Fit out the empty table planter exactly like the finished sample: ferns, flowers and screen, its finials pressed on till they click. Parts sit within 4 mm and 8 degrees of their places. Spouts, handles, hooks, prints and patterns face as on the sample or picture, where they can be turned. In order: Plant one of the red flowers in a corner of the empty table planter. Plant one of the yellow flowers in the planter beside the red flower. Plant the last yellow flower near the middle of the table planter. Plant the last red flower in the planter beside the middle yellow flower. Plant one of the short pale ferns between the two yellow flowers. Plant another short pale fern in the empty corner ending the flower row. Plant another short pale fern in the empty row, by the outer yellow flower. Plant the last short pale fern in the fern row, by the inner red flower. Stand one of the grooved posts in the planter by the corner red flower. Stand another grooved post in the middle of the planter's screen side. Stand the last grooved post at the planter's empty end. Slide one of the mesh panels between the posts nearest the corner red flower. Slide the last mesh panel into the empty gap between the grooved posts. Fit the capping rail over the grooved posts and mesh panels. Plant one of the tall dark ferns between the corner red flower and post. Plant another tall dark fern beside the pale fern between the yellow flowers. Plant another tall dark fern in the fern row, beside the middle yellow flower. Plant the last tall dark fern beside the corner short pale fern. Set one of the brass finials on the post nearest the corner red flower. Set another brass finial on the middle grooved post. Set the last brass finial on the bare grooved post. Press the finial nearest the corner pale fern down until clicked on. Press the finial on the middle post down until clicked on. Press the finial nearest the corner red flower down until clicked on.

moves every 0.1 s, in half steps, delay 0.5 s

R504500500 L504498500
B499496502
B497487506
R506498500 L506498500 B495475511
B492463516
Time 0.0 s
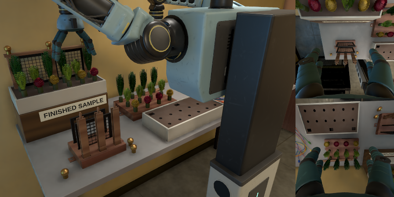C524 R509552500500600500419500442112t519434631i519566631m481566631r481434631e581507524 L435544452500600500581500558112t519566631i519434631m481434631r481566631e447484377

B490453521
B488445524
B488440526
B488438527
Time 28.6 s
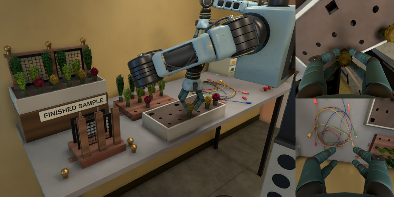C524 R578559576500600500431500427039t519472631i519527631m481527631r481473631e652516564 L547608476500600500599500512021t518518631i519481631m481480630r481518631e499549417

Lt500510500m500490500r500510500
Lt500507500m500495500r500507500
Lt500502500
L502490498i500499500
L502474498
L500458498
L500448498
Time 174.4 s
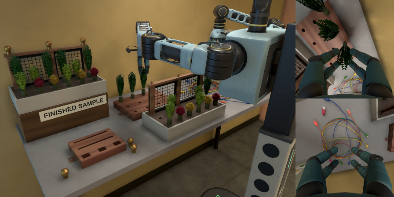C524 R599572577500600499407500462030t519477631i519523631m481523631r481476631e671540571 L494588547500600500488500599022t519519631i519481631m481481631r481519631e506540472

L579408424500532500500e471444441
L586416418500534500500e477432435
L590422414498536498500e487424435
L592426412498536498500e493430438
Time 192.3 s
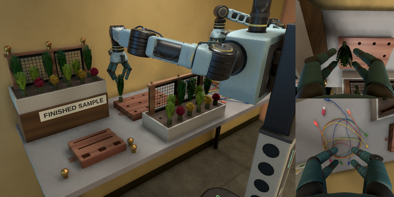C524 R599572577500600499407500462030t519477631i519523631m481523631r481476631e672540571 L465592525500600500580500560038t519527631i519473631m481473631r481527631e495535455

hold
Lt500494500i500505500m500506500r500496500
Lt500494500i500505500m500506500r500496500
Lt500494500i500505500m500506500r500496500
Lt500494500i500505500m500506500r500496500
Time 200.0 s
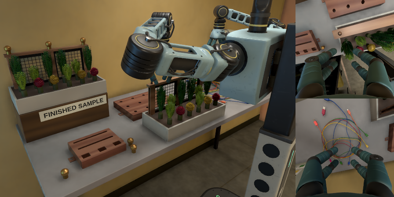C524 R599572577500600499407500462030t519477631i519523631m481523631r481476631e671540571 L512573465500600501592500540037t519526632i519474631m481474631r481526631e499535389

L445570394498484502500e597544439
L451586404498486502500e597512443
L460598418496488502500
L473612441
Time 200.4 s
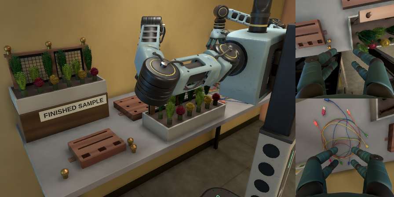C524 R598572576500600499407500462030t519477631i519523631m481523631r481476631e671540571 L502578447501600501588499548037t519526632i519474631m481474631r481526631e512549373

L482618465
L493610482e520496491
L500594492e510502496
L502570496e504502498
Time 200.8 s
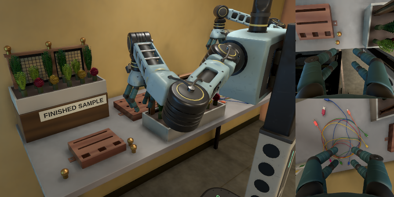C524 R598572576500600499407500462030t519477631i519523631m481523631r481476631e671540571 L493590431501600502583498556037t519526632i519474631m481474631r481526631e527554364

L504550498
L502532498
L502522498
hold
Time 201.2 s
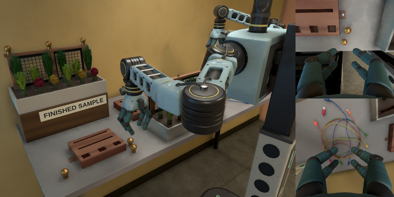C524 R598572576500600499407500462030t519477631i519523631m481523631r481476631e671540571 L489608425501600500582499558037t519526632i519474631m481474631r481526631e531553362

hold
hold
L502500500
hold
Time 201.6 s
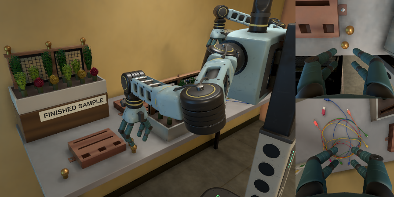C524 R598572576500600499407500462030t519477631i519523631m481523631r481476631e671540571 L489617425500600500582500558037t519526632i519474631m481474631r481526631e531553362

hold
hold
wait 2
L502500500
hold
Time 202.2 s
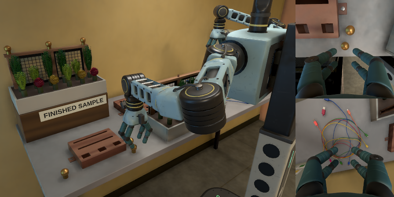C524 R598572576500600499407500462030t519477631i519523631m481523631r481476631e671540571 L489618425500600500582500558037t519526632i519474631m481474631r481526631e531553362

hold
L502514500
L502530500500498500500
L502542500
L502546500
L504540498
L502528498
L502516498502500502500
hold
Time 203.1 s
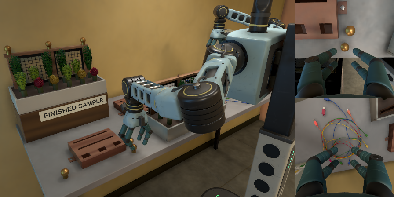C524 R598572576500600499407500462030t519477631i519523631m481523631r481476631e671540571 L489622426500600500581500558037t519526632i519474631m481474631r481526631e530552362

hold
hold
hold
Lt500487500i500512500m500512500r500489500
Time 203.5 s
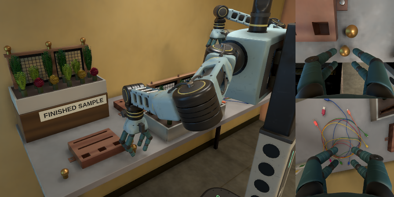C524 R598572576500600499407500462030t519477631i519523631m481523631r481476631e671540571 L489627425500600500581500558037t519526632i519474631m481474631r481526631e528552363

hold
Lt500494499i500509500m500509500r500492500
Lt499495498i500508497m500507498r500493498
Lt499490495i500517493m500512494r500487494
L502496500t500484493i500523489m500519490r500481490
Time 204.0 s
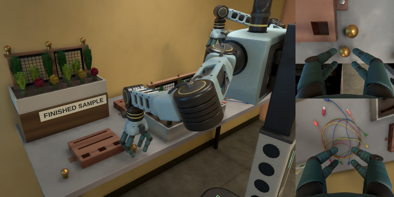C524 R598572576500600499407500462030t519477631i519523631m481523631r481476631e671540571 L490628425500600500581500558036t519526632i519474631m481474631r481526631e529552363

L502476500m500516492r500484492e508506498
L502452500t500484494i500524490m500511495e514508495
L502416498r500491496e522512493
L502386498e518510495
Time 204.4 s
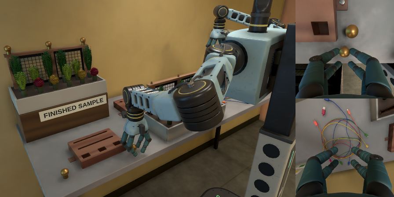C524 R598572576500600499407500462030t519477631i519523631m481523631r481476631e671540571 L490628425500600500581500558021t519518631i519481632m481486630r481515630e529552363

L502366498e508506500
L502358500e494506504
L500356510
L501360524e451480518
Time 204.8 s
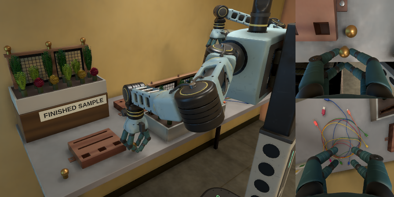C524 R598572576500600499407500462030t519477631i519523631m481523631r481476631e671540571 L490623426500600501581500558019t519517630i519482631m481494626r481506626e531553362

L503378556e421464534
L504400590e396458553
L508426618
L512446634
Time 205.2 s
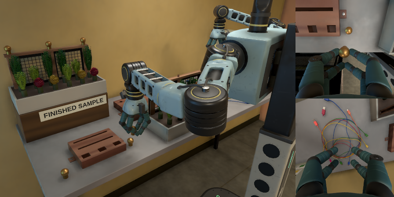C524 R598572576500600499407500462030t519477631i519523631m481523631r481476631e671539571 L490602426499600501581500559019t518516630i519481631m481495626r481506626e531554362

L521462641t500486495i499525489
L529470643
L539474640e416452622
L547474640502498500500e428452628
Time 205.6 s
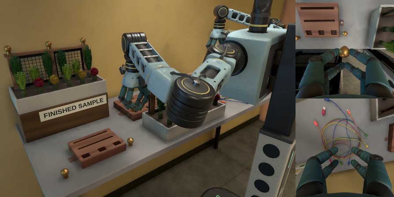C524 R598572576500600499407500462030t519477631i519523631m481523631r481476631e671540571 L490583435499600500581500558019t518516630i519481631m481495626r481506626e517548369

L554474636e442450633
L562474633e456450634
L572474627i499524489
L582474620i499524489
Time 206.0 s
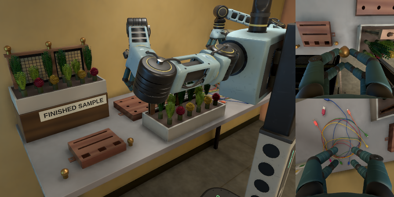C524 R598572576500600499407500462030t519477631i519523631m481523631r481476631e671540571 L492576458500600500581500558019t518517631i519482631m481495626r481506626e500540387

R502498498 L593474614i499524489
L601474607i499524489
L611474599502498498500i498524489e518456627
L616474591i498524489
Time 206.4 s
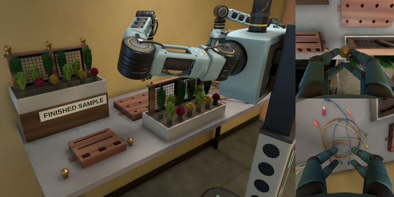C524 R598572576500600499407500462030t519477631i519523631m481523631r481476631e671540571 L501572480500600499581501559019t518517631i519482631m481495626r481506626e491532409

L622476580i498524489
L628476572i498524489
L633476564i498524489
L637478556i498524489
